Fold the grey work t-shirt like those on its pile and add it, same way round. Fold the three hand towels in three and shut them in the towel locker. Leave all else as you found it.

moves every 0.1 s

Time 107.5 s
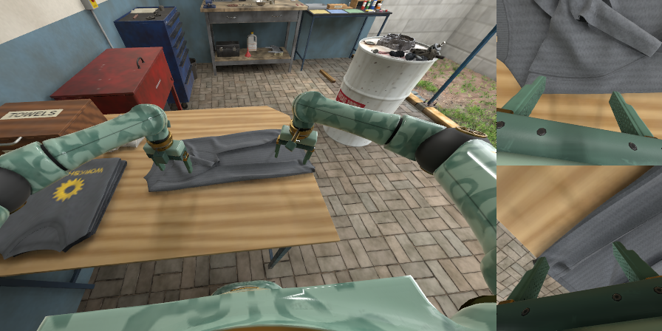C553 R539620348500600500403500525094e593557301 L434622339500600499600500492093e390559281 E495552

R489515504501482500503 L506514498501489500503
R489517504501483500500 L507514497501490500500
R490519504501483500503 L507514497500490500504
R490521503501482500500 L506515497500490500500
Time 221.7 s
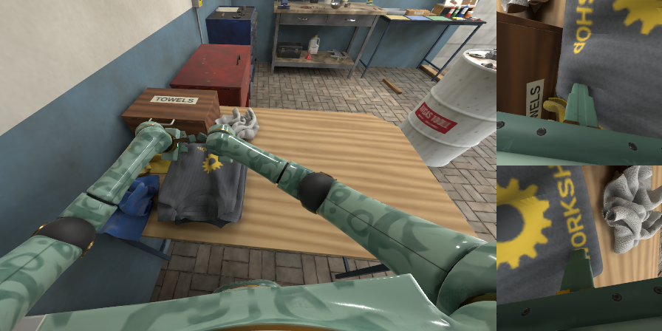C553 R482629366506582557509442581000e538583294 L433627369506582557491557418000e404590270 E495552

R500508499 L500509500
R500505499 L501506499
R500503499
L500502500
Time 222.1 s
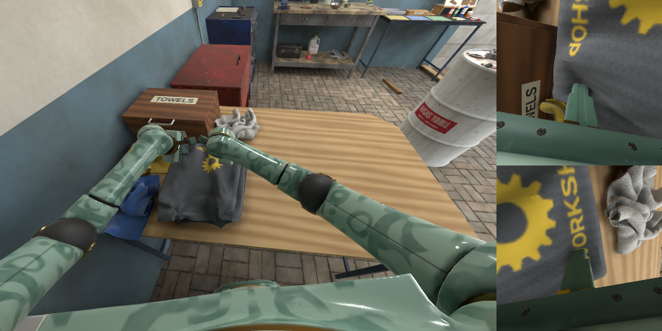C553 R482630366506582557509442581000e538584294 L433629369506582557491557419000e404591270 E495552

hold
hold
hold
hold
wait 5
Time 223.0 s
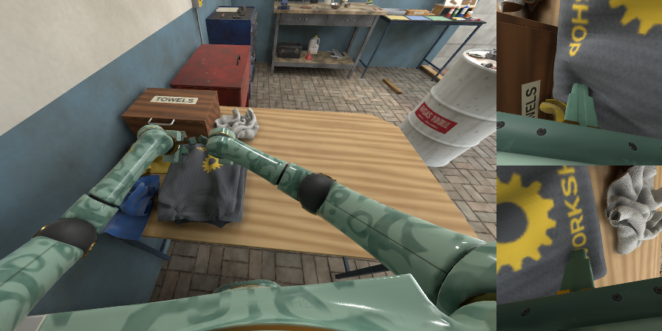C553 R482630366506582557509442581000e538584294 L433629369506582557491557419000e404591270 E495552

hold
hold
hold
hold
